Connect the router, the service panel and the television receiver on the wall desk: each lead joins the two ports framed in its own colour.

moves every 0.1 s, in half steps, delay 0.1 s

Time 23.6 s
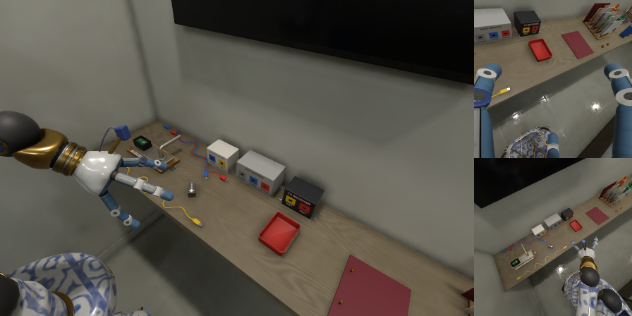C541 R457596327576565507502508400142t500418647i571541647m429541647e331564309

hold
R504494512504498498500t500506500i495497500m505497500
R510482529511494497500t500512500i490494500m510494500
R511482532511492497500t500511500i490494500m510494500
Rt500509499i491495499m509495499
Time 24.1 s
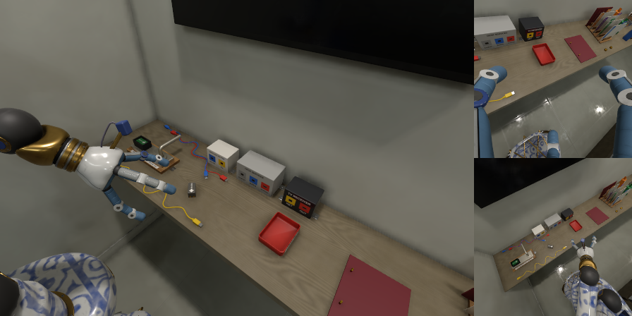C541 R458594331576564512505512401129t500427647i563536647m437536647e331563308

Rt500506500i491495500m509495500
Rt500505500i490495500m510495500
Rt500506500i490494500m510494500
Rt500507500i490494500m510494500
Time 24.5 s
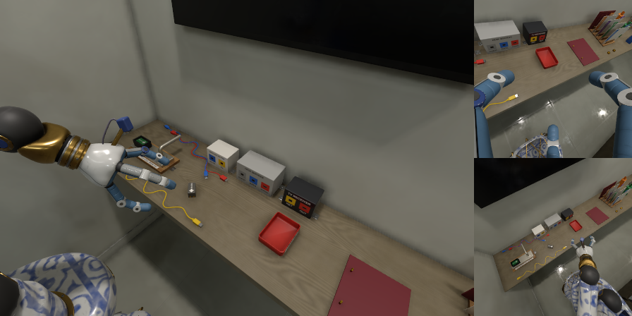C541 R459593332577563513506514401103t500437647i550529647m450529647e332561307

Rt500508500i490494500m510494500 B502499500
Rt500508500i490494500m510494500 B509495500
Rt500508500i490494500m510494500 B520489500
Rt500508500i490494500m510494500 B531484500
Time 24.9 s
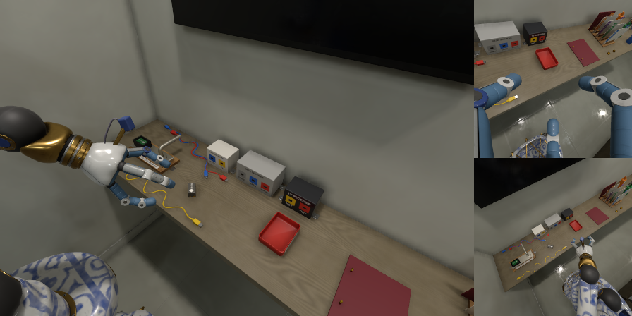C541 R460593333577563513506514401081t500446647i539523647m461523647e333561308

Rt500508500i489494500m511494500 B539480500
Rt500511500i489494500m511494500 B541479500
Rt500512500i495497500m505497500 B538480500
Rt500512500i496497500m504497500 B531484500
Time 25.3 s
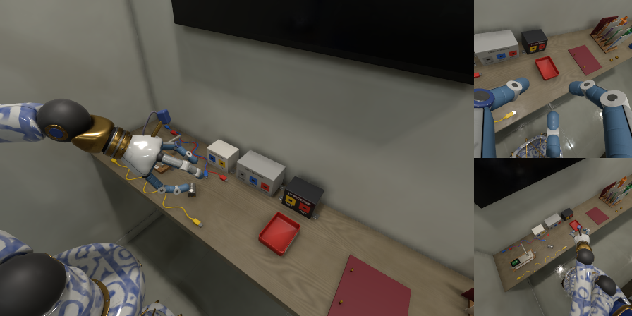C541 R477593341577563513506513401054t500458647i527516647m473516647e348561315

Rt500512500 B522489500
Rt500508497i487492495m513492495
Rt500502500i499500500m501500500
Rt500504499i496498498m504498498
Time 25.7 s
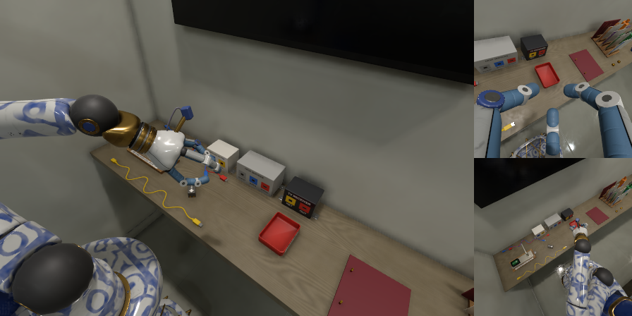C541 R485593345576563513506513401033t500471645i519511645m481511645e358561320

Rt500518494i483490491m517490491
Rt500501501i504502501m496502501
hold
hold
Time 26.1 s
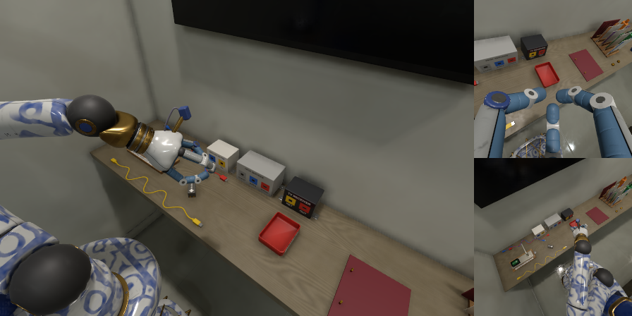C541 R484593345577563513506514401022t500478645i515509643m485509643e358561319

hold
Rt500499500
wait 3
R501506498498500503500
R500516496497502510500
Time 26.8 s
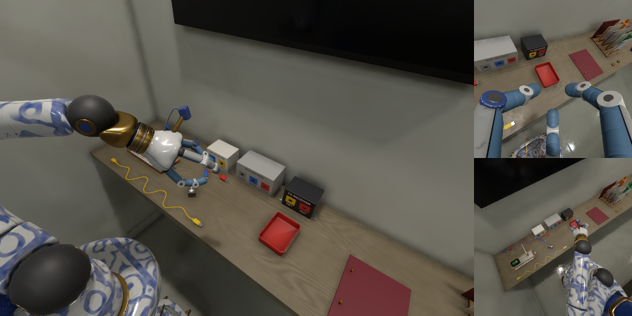C541 R484593345577563513506514401039t500472647i524514646m476514646e358561319

R498528492494504517500e520476502
R497540486493504524500e531464500
R494550483490506532500e539456500
R490554478489508538500e551450500
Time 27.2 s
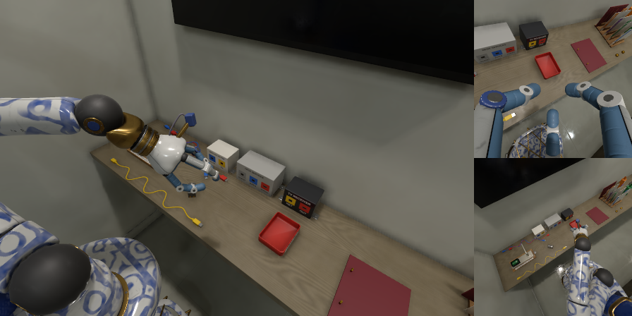C541 R484599343569571509503510401039t500472647i524514646m476514646e362557320

R486554480489508542500e560444497
R488548493495506539500e567438489
R496534535509500531500e573436476
R512508605536494514500e574436458
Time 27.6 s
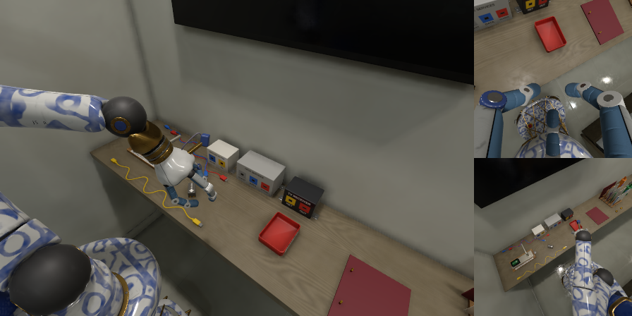C541 R481611339547588501496503400040t500472647i524514646m476514646e373546319

R523472675565492497500e573440444
R520432712587498487500e569448439
R508402712598506489500e569454439
R496382693603516496500e577460441
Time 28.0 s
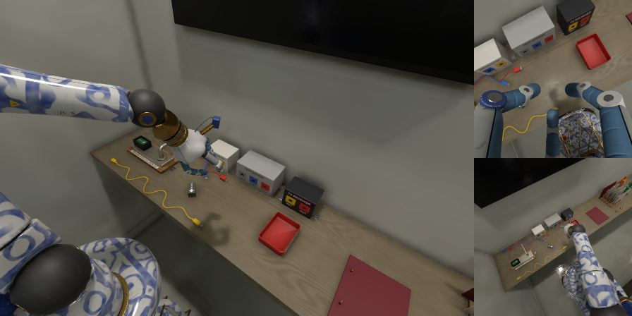C541 R484606371545582536499540408040t500472647i524514646m476514646e388534310

R491376663600528509500e588464446
R491384628594538522500e600468453
R495402595587548534500e611474462
R499432560577556546500e620482474
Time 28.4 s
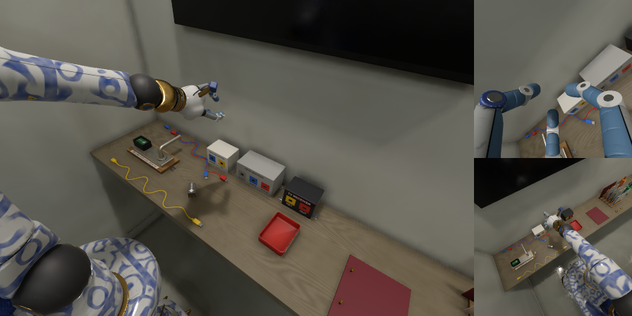C541 R483582407552547571483588455040t500472647i524513646m476514646e403527301

R496470535560560555500
R492504516542560558500e616504513
R498530508524554554500
R510546511507544544500
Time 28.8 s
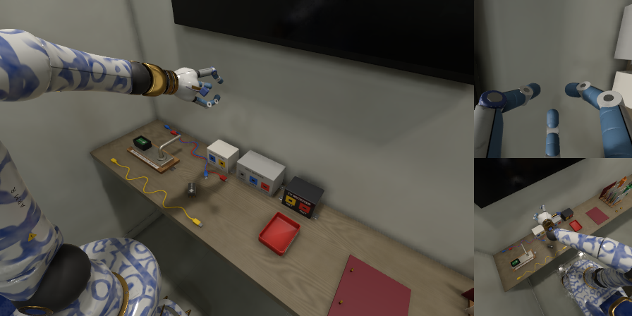C541 R482574415567538564444582511040t500472647i524514646m476514646e428525299

R518558517492536533500e617542565
R515572518483530525500e607554578
R507586516478526522500e587560585
R498594511473524521500e567566587
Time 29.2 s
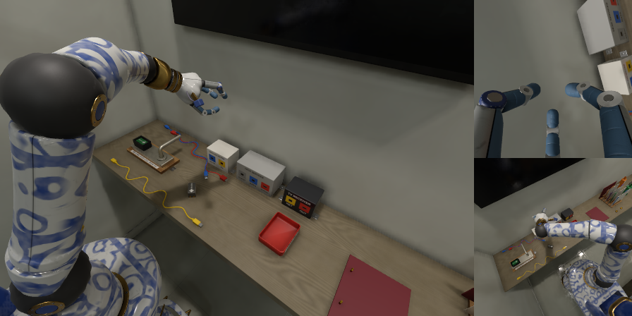C541 R485586418570556544430566527040t500472647i524514646m476514646e451533312

R487598506470522519500e550570588
R479598499467520515500e537572585
R473594495465518512500e524570580
R470584491467514508500e512564573
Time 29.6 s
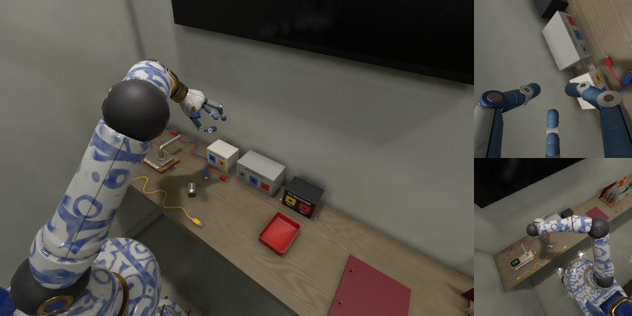C541 R482606419566572519426561526040t500472647i524514646m476514646e463547330

R469574489471512506500e505558561
R472562488474510505500e500552551
R474550489476506504500e498546543
R479538492482504503500e497536533
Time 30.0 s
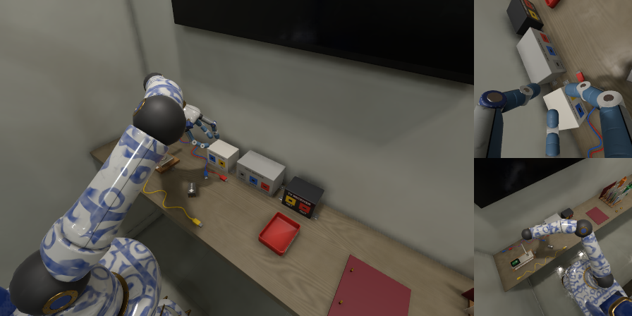C541 R475624416563578495424563519040t500472647i524514646m476514646e464562345

R485526493487504502500e497524521
R493514496
hold
hold
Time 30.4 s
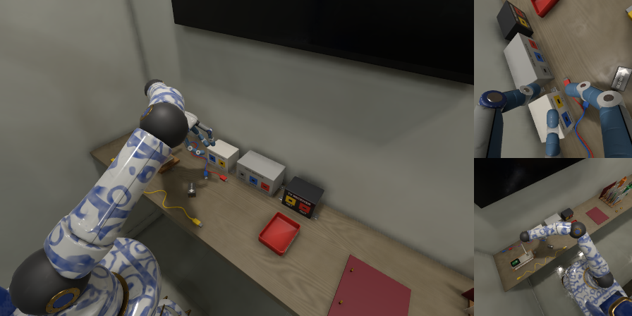C541 R473628415562577487424563515040t500472647i524514646m476514646e464565348

hold
R500520507
R502546515
R507570523500502500500
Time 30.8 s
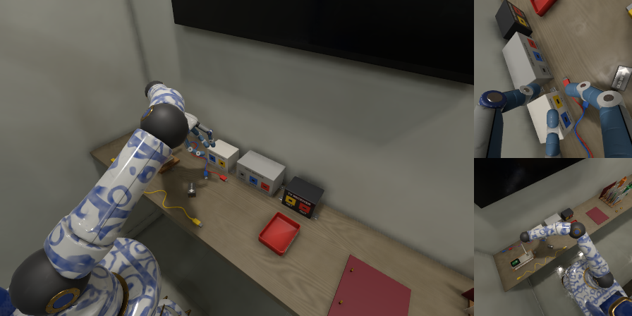C541 R473631415562577487424563515040t500472647i524514646m476514646e464566349

R510580522
R512578519
R514568515e508546519
R514550508
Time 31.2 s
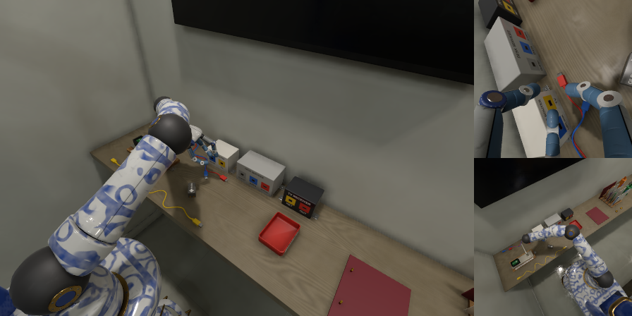C541 R475647420562577486424563516040t500472647i524514646m476514646e464575354

R512534503
R508518498
R503506499500500500500
R500500500
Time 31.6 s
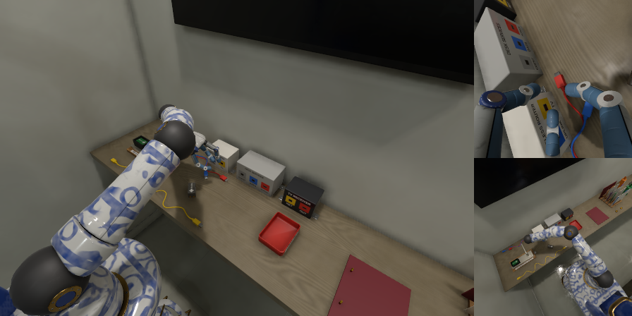C541 R477653421562577487424563516040t500472647i524514646m476514646e465581356

hold
R501502498t500501500i499500500m501500500
R510516499
R519532500500502500500
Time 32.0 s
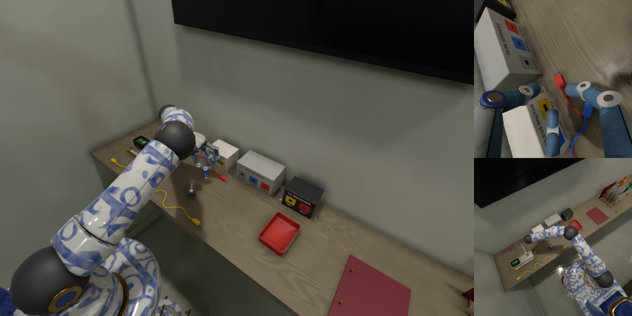C541 R478654421562577487424563516039t500472647i524514646m476514646e465581356

R526544499
R529548499500502500500
R530550497
R531550495
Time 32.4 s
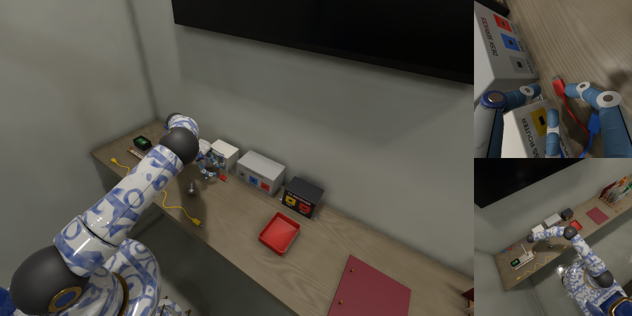C541 R483663420562577485424563517038t500473647i523513646m477513646e467585357

R524542496
R518530497
R511518497
R508512498
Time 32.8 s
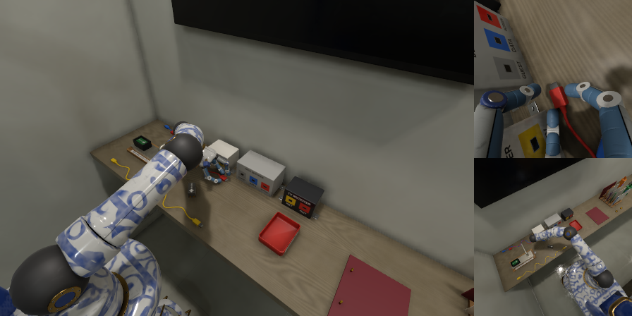C541 R488671420562577485424563517038t500473647i523513646m477513646e469590357

hold
Rm499502501
Rt500503500i499501501m501501501
Rt500505500i497500501m503500501
Rt500505500i497500501
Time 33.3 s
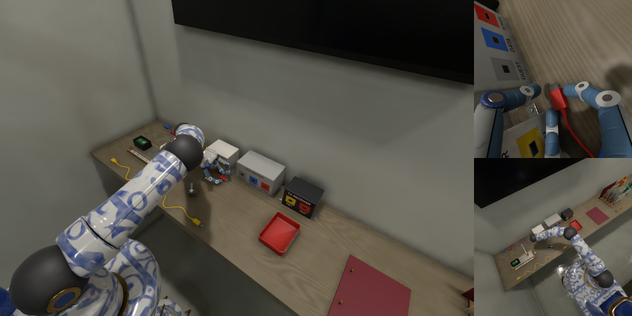C541 R488672420561578486424563517035t500474647i522511646m478511645e469591357

Rt500505500i496500501m503500501
Rt500505500i496499501m504500501
Rt500505500i496499501m504500501
Rt500505500i500502500m500502500
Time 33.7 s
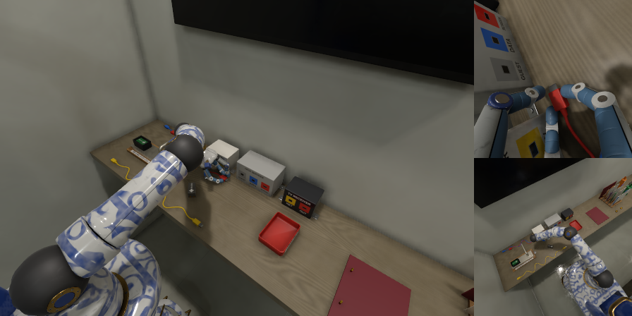C541 R488672420561578486424563517024t500481647i519509647m482509646e469591357

Rt500505500
Rt500505500
Rt500505500
Rt500502499i495499499m504500500
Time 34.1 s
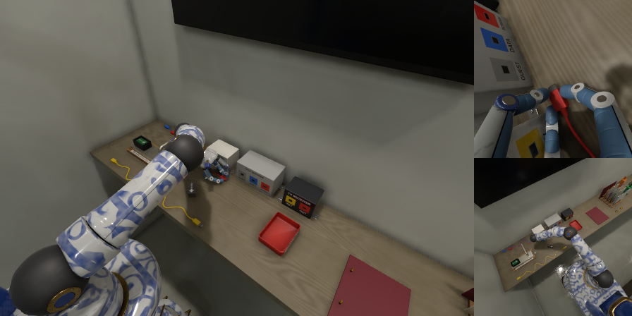C541 R489672420561578486424563517020t500487647i519509646m482509646e469591357

Rt500507495i487495494m512495495
Rt500513491i478490488m521490489
Rt500516490i475487484m525488484
Rt500512493i475489484
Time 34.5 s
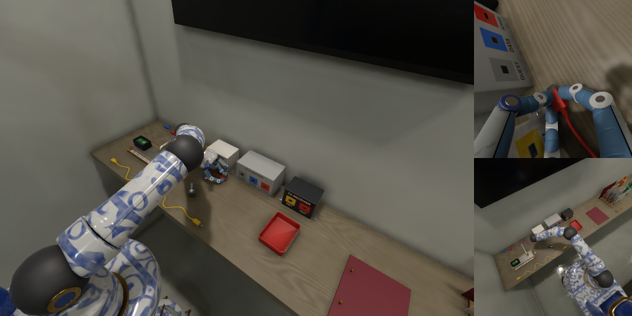C541 R489672420561578486424563517011t500494643i516506645m484507645e469591357

Rt500509494
R500502500t500508495i474491484m523492486
hold
hold
